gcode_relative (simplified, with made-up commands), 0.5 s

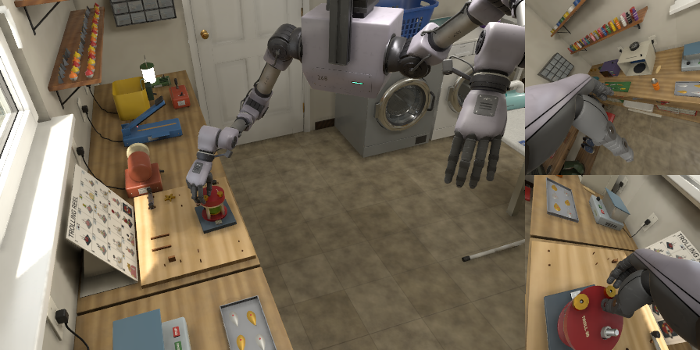R 418 -384 154, -1 -1 -100, 100 4 -1, 29, tips 15 25 124, 22 69 125, 5 69 126, -11 40 65, -27 38 59. L 592 425 635, 0 0 -100, -100 0 0, 96, tips 15 12 123, 26 -105 124, 5 -106 125, -16 -106 122, -40 -102 103. Base. Camera 1357 447 1127, -69 -42 -59, -48 88 -7

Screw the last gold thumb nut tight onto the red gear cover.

T1 G91 G1 X-2.2 Y-1.0 Z0.2 A0.1 B0.2 C57.1 S29.8
